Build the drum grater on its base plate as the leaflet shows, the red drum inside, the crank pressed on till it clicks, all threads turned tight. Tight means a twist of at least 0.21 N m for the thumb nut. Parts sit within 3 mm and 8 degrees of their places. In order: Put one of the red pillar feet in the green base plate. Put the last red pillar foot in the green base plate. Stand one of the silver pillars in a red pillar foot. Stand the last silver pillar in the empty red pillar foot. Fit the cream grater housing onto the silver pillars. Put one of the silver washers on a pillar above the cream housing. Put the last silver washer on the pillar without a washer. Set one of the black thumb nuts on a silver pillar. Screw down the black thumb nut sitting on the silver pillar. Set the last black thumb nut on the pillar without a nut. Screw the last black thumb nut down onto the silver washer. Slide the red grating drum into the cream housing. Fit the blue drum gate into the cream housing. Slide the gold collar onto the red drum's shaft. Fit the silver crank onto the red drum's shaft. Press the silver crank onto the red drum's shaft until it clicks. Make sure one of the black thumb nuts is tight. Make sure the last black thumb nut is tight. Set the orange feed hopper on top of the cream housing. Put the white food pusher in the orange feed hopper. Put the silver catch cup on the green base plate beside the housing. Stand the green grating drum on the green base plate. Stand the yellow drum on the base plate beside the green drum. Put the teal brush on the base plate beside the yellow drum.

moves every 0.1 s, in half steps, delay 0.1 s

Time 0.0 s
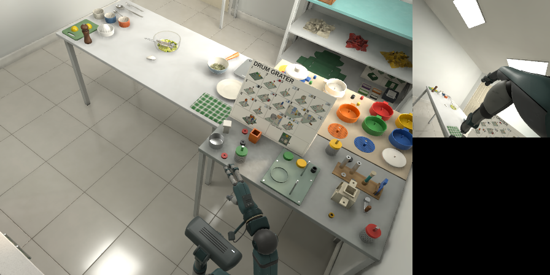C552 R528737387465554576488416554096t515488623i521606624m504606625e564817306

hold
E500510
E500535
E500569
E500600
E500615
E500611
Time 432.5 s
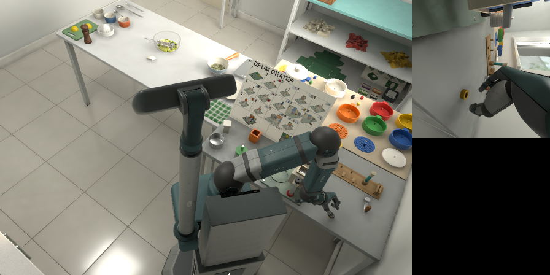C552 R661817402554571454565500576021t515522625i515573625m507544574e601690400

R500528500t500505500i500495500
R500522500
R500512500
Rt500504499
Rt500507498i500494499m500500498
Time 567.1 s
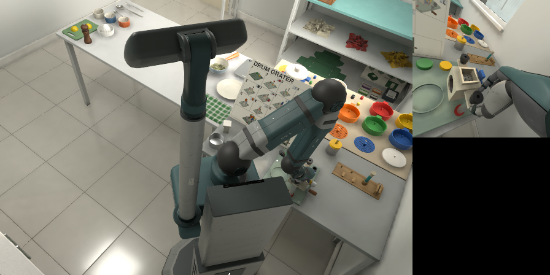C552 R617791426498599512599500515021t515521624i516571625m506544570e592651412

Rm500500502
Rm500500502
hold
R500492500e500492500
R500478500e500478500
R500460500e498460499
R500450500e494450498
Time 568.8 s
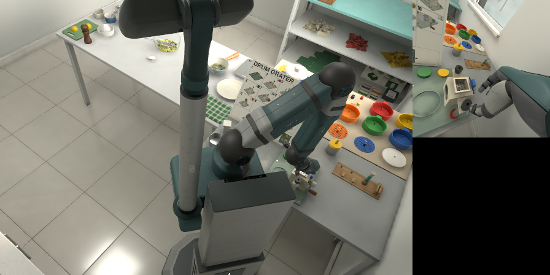C552 R617776425498599512599500514020t515522624i515571625m506543574e592636412

R494554476500506500500
R493552478500506500500
R495546485
R498538495
R496522499
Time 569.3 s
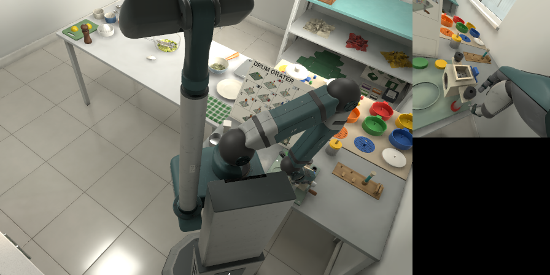C552 R615789421499599512600500510020t515522624i515571625m506543574e601649412

R496508501
R496500501
hold
hold
R500500500
hold
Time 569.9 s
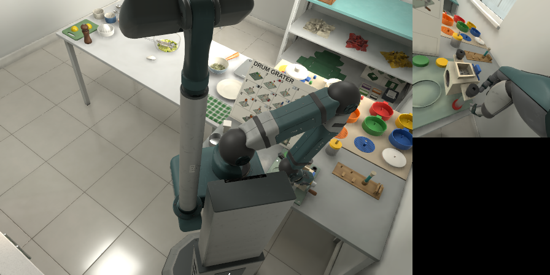C552 R614791421499599512599500510020t515522624i515571625m506543574e603652412

hold
R497500501
R494500504500498500500
R493500506
R494500504500498500500
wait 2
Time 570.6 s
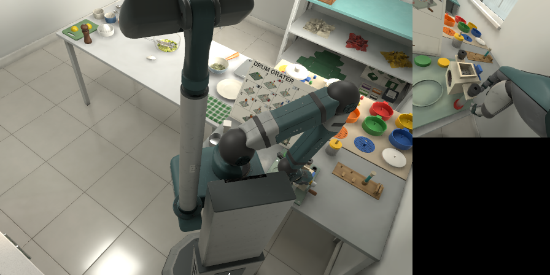C552 R613791422499599512599500511021t515522624i515572625m506543574e603653413

hold
R497500503i500498500
R495500502500498500500i500497500
R493500502
R492500504
R492500504i501495499
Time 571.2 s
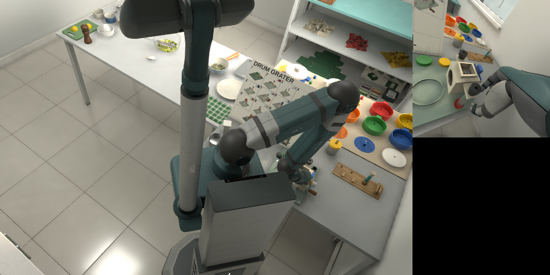C552 R613791422499599512599500512022t515522624i514574626m506543574e603653413

R492500504500498500500i501493499
R492500504i502492499
Ri502491499
Ri502490498
Ri502489498
Ri503488498
R490500503
R488500504i503487498
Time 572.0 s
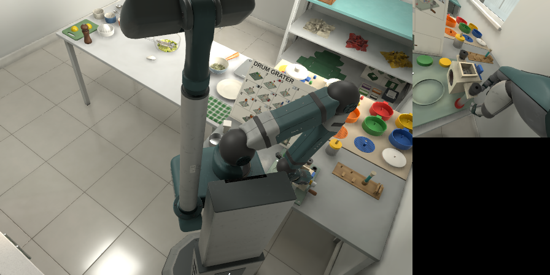C552 R612791422499599512599500512022t515522624i514575625m506544574e603653414

R485500505i503486498
R483500505i503485498
R482500504i503483497
R481500506499496502500i503481497
Ri504480497
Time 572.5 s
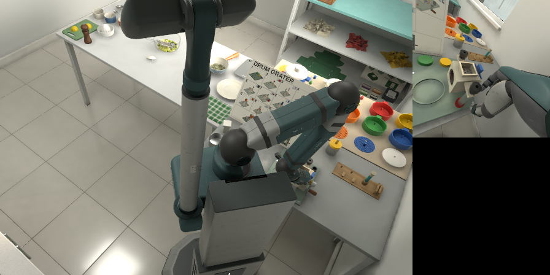C552 R611791421499599513599499512023t515522624i514577626m506544574e603653414

Ri504480496
Ri505478496
Ri505477496
Ri505477495
R486502510i505476495
R481502512i505476494
R480500514500494500500i505475494
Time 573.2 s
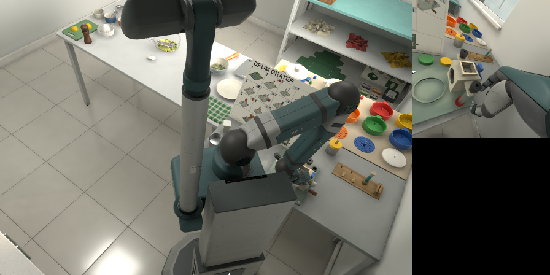C552 R611791421499599513599500512022t515522624i514575626m506543574e603653414

R479500516
R479502516499494502500i505474494
Ri506473493
Ri506472493
Ri506471492
Ri506470492
R480502520
R477502521499492502500i506469491
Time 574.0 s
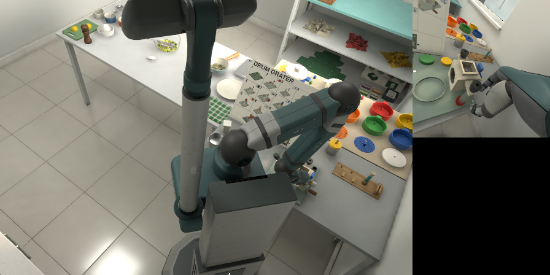C552 R610791421499599513599499513022t515522624i514576626m506543574e603653414

R477502523i506468491
R474502525497492501500i506467490
hold
R476502525499492502500i506466489
Ri506465489
Ri506464488
hold
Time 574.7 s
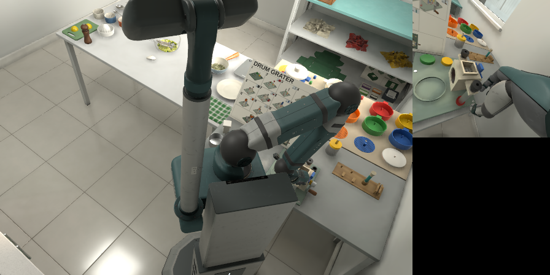C552 R610791421499599512599499514022t515522624i513576626m506543574e603654414

R473502526i507464488
R473502528
R470502530497490501500
hold
R469502533
R471502534499490502500
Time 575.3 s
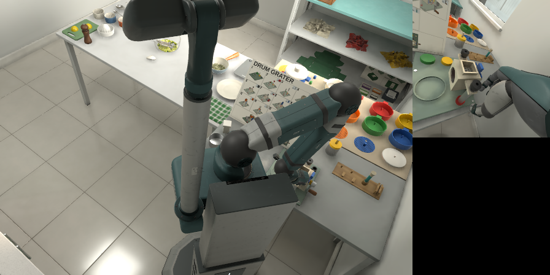C552 R610791421499599512599499514023t515522624i515576626m506543574e603654414

hold
R471502534
R471502532
R475502527499492502500
R479502522499494502500
R483502517499496502500
R486502516499496502500i502464487
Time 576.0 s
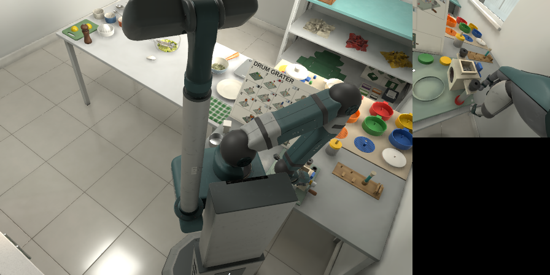C552 R610791420499599512599499512022t515522624i519575626m506544574e603654413

R486500514499496502500
R488500510499498502500
R504498500500502500500i498513506
R515500488500504500500i497527511
R512500492i496527510
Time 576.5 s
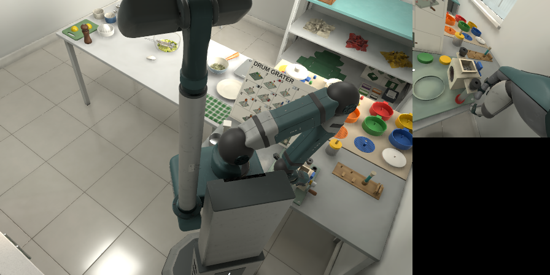C552 R610791419498599512599500510009t515522624i520549619m506544574e603653412

Ri496516503
hold
hold
R500500500
hold
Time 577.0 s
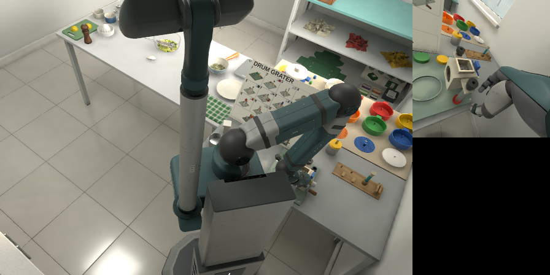C552 R611791418499599512600500509020t515522624i515571625m506544574e603653411

R497488501
R500470500498498499500
R510460508496492499500
R525466526492482497500
R545476551487468495500
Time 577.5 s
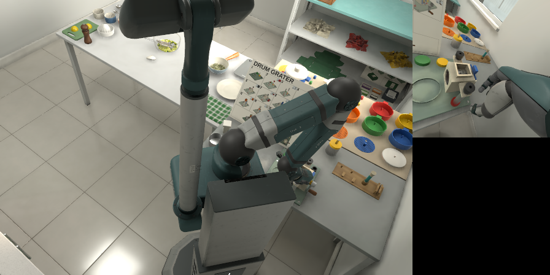C552 R612785419499600510599500513020t515522624i515571625m506544574e600647411

R562486576481458493500
R569492591479450492500
R567498601478448490500
R559504600481450489500
R549510593483456489500
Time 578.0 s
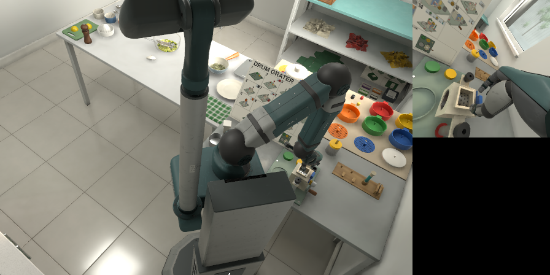C552 R629783440506600493586499552020t515522624i515571625m506544574e594642420

R535514573486468493500
R521514548493480495500
R508512524497490497500
R500506511
R499504504
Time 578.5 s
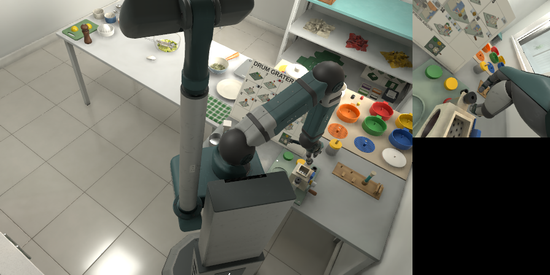C552 R636786453513598486572500569020t515522624i515571625m506544574e593647428

hold
R500500500500500500500
hold
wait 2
R499504502497494497500
R499508502496490494500
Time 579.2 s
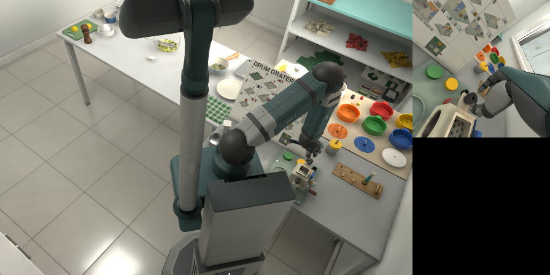C552 R636786453513598486572500569020t515522624i515571625m506544574e593648428

R499520502
R499528502
R498524499
R500508500
hold
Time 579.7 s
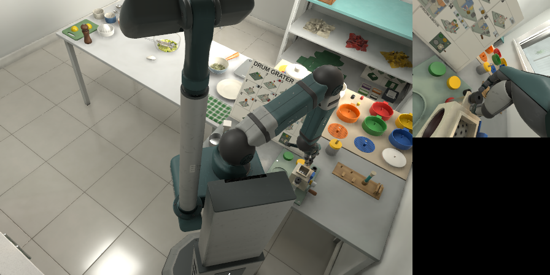C552 R636791453516597485569500572020t515522624i515571625m506544574e595652430

Rt501504500i500496500
Ri500491500
Rt500504500i500494500
Rt500499500
Rt501507499i501495499
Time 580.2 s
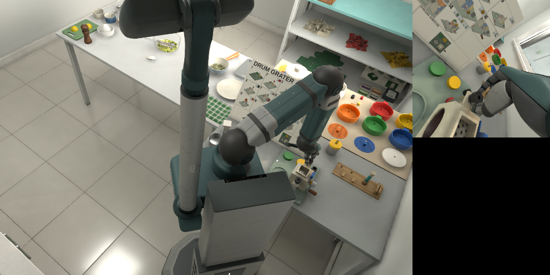C552 R636791453516597485569500572015t515525624i516565625m506544574e595652430

Rt502521494i503481493m500500497
Rt503534487i505469486
Rt504537485i506467484m500500497
Ri506467484m500500497
R502500501503504503500t505536485i505467484m500500497
R503500499504510506500m500500497
R503498497508514507500m500500497
R503500499508516507500
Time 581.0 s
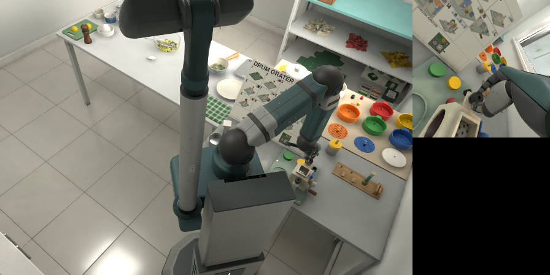C552 R636791453514598486571500570012t513526624i516564624m506544568e595652430

R503500499510516508500t507535485i505469485m500500497
R503500497510518508500
R503500497510518508500t509534486i505470486m500500497
R503498497510518508500
R503498497509516505500
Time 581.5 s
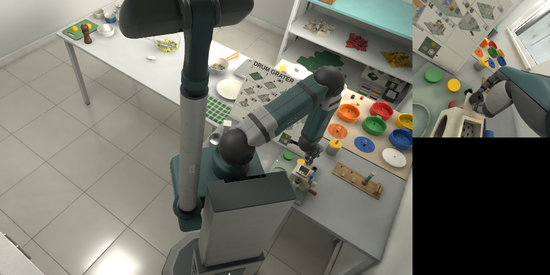C552 R636791453506600493581500559012t511526624i516564624m506544565e596652429

R503500499509514505500t510534487i505471487m500501499
R503500499507514505500t511533487
R503500497507512505500i505472488
Rt512534487i503471487
R500500500t512535485i503470486
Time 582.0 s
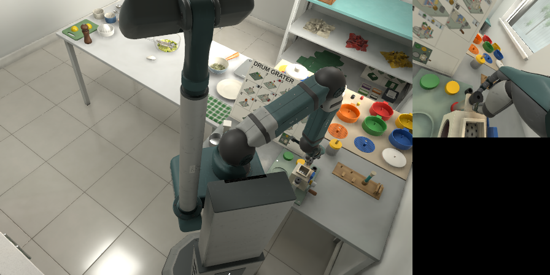C552 R636791453500600499588500548012t511526624i518563625m506545563e596652428

Rt513534486i505471487
hold
hold
Rt513534486i505472488
hold
hold
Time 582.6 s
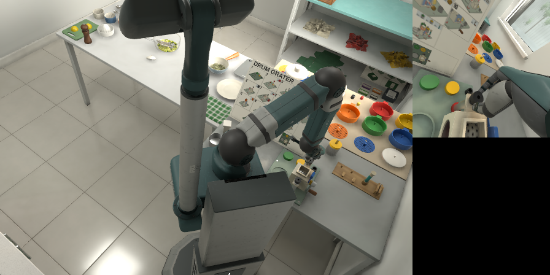C552 R636791453500600500588500547012t511527624i516563625m506545563e596652428

R500500500504506501500
R500500500506510502500t514530489i503475490
R500500500507512505500t514527490i502478491
R499500502507512505500t514525491i499478491
R498500506509512503500t513527490i495475488
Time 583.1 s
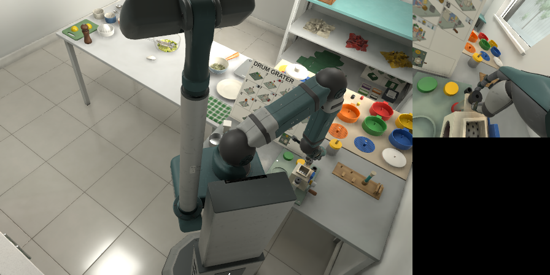C552 R636791452498600504591500541012t513527624i522563625m506545563e597652427

R499500504509514503500i500476490
R503500499509514503500t511526491i500479492
R502500501509514503500t510528490i498476490
R500500500508512503500t510527491i503480493
R501500496508512503500t510525492i503482494
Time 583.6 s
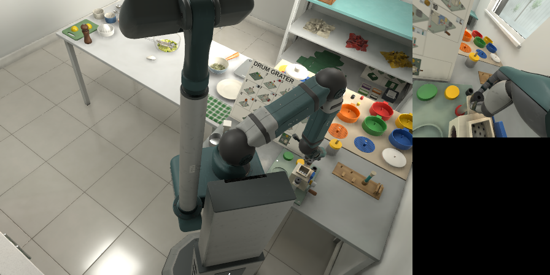C552 R636791453496599512595500530013t516526624i515563625m506545563e597653427

R501500496508512503500t511523493i503484495
R501500496508510501500t510521493i502485495
Rt510520494
R504500495502504501500t503518495i502484495
Rt501522493i503480493
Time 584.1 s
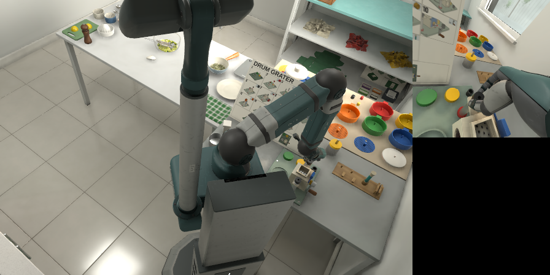C552 R636791453496598517597499524011t522528624i515564625m506545563e597653427

Rt501524492i504479492
R500500500500500500500t501526491i504477492
Rt501526491
hold
hold
hold
R500500500t500526491i503477491
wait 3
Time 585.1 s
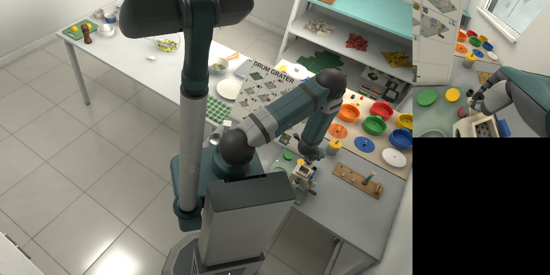C552 R636791454496598518597500524011t520528624i515563625m506545563e597653427

R502500494t500520494i503482494
R503498492t500507498i501494498
Rt500499500i500501500
R502494494t500497500i500503500
R501490496t500496500i500505500
R501486498t497494500i500508500m500499505
R500486500t495495500m500499506
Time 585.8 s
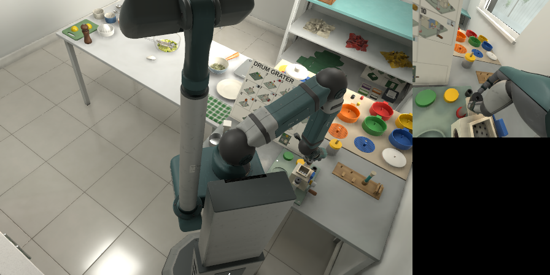C552 R636789453496598518597500523018t521523624i515568625m506545563e597652426

R500488500t495498500i500504500m500500506
Rm500500506
Rm500500506
hold
hold
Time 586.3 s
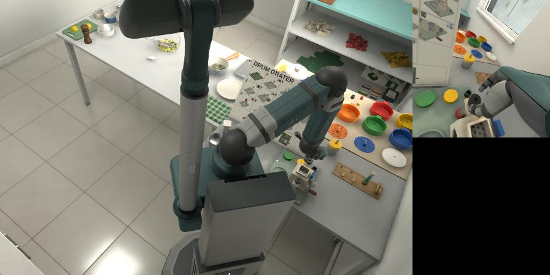C552 R636788453496598518597500523023t516520624i515573625m506544573e596650426

R493490506500498500500t500489500i500511500
R484482515500494500500
R464490536498488499500
R445506557498480499500
R428522574498474499500
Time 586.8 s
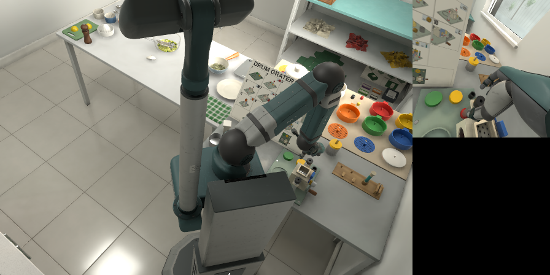C552 R631786458495598517596500529038t515510624i515584625m506544574e594648428

R421528582498470499500
R416530584498468499500
R415530586498468499500
R415532586498470499500
R415534586498470499500
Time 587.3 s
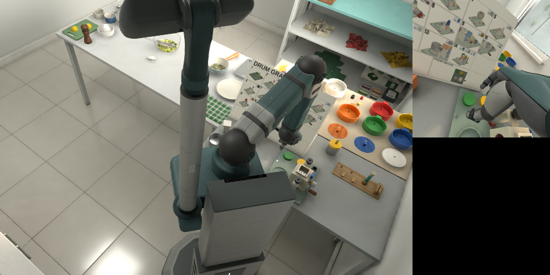C552 R611793478492599513584500554039t515509624i515584625m506544574e586653444

R415534586498470499500
R416532584498470499500
R424526574498474499500
R434522563500478500500
R454514545501484498500
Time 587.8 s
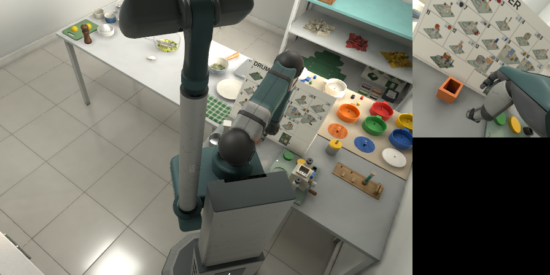C552 R591801498490599508568501574039t515509624i515584625m506544574e574661459

R471508526500490500500
R486504514
R491502507
hold
hold
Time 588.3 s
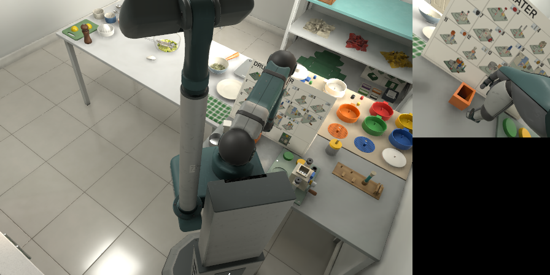C552 R585803503490599508563501578039t515509624i515584625m506544574e569664463

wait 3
R494506511500498500500
R487514523500496500500
R485516529500494500500
R485518529500494500500
R489528517
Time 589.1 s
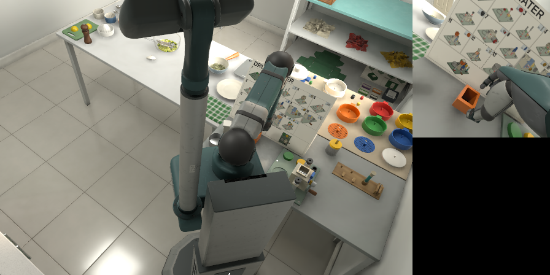C552 R583805507489599507561501579039t515509624i515584625m506544574e567666464

R496538505t500505500i500495500
R498530499i500496500
R500516500i500496500
Rt500504500i500497500
Rt500499500i500499500
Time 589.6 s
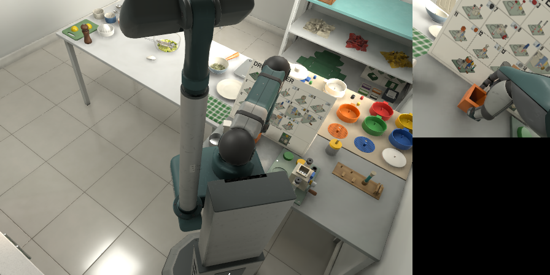C552 R582812509489599507560501580033t515513624i515580625m506544574e567673467

Rt500503500i500496500m500500499
Rt500508499i500491499m500500497
Rt501511499i501489499
Rt500501500i500499500m500500501
Rt500504500i501496500m500500502
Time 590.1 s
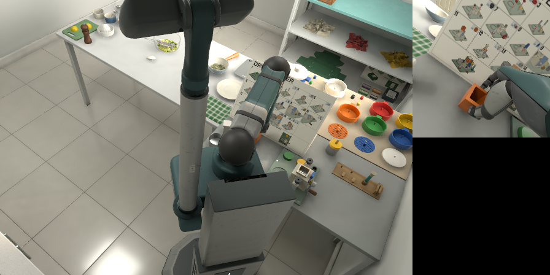C552 R582812509489599507560501580028t515517624i515575625m506544571e567673467

Rt500508499i501492499m500500499
Rt500510499i501490499m500500497
hold
Rt501512498i501489498m500500497
Rm500500497
Rm500500497
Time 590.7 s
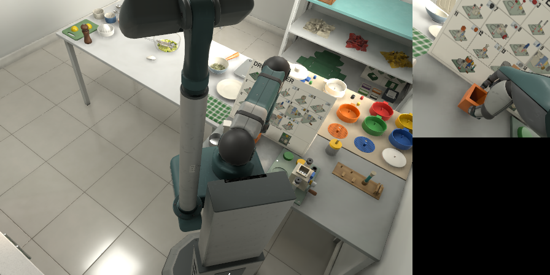C552 R582812509489599507560501580027t515517624i516575626m506544570e567673467

hold
R500502500m500500497
R500504500501498498500
R499502502498492495500
R497502501493482489500m500501498
R495502502489472483500
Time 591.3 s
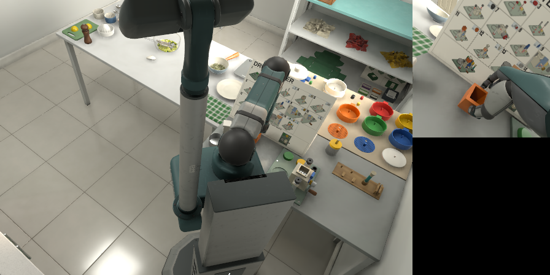C552 R582812509491599507558500582027t516517624i516575625m506544565e567674467

R495502502487464478500
R495502502488458474500
R493502502489456471500
R492502499492456469500
R492504499492456469500
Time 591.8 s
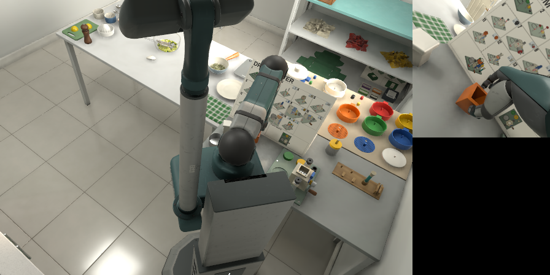C552 R582812510510599497529500596027t516517624i516575625m506545564e565673468

R492504499495456466500
R492504497498458465500
R494504498500462466500
R495504496502466467500
R495504496503474474500
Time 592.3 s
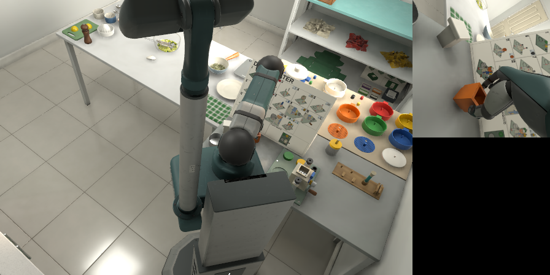C552 R581812510539592503492500600027t516517624i515575625m506545564e562675469

R495502496503482480500
R498502499502490490500
hold
hold
hold
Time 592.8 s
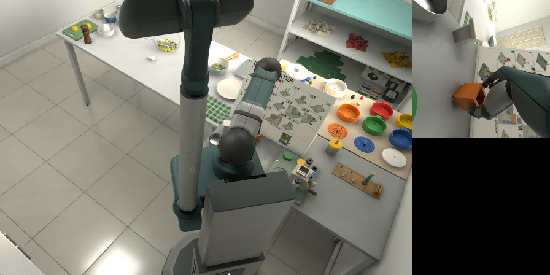C552 R581812510552585511478501597027t516517624i515575625m506545564e561678470

R501476496
R506448489500502500500
R522422470502508501500
R536414447503516503500
R548416428502522505500
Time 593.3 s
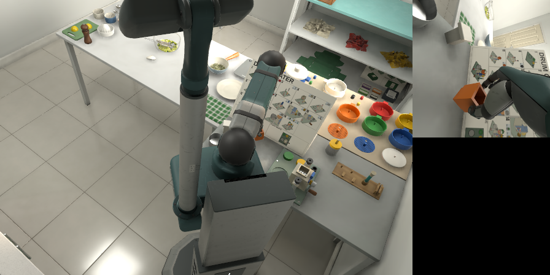C552 R583801505552585510481500598027t516517624i516575625m506545564e562668468

R556426416502526505500
R563434408501528503500
R565442404501530503500
R568448401503534503500
R569452398503536503500
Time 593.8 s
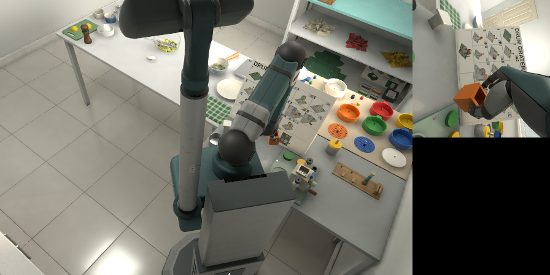C552 R597783483549587500505497600027t516517624i516575625m506545564e571649454

R570458396503536503500
R571462394503538503500
R573468395503540503500
R573476393503540503500
R566488401503538503500
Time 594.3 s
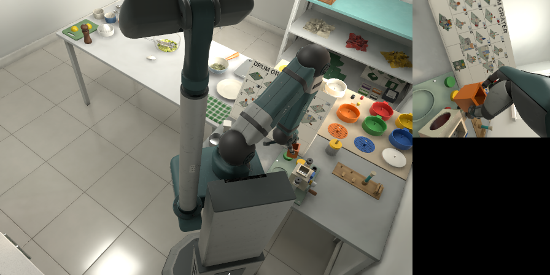C552 R614773456544589488538494592027t516517624i516575625m506545564e581639436

R558498412503532503500
R542508439502522501500
R524516464500512500500
R510514484
R505508493
